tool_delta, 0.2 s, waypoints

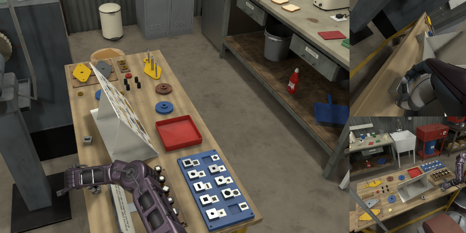R -294 998 767, 30 95 7, -22 0 98, 34, tips 12 15 105, 20 61 106, 6 61 106, -9 34 55, -18 33 50. Base. Camera 1843, 0 65 76, 100 -1 0

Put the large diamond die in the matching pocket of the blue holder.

R500500500500500500483t502520495i499493498m499494497r500500498l501500499 B500500500
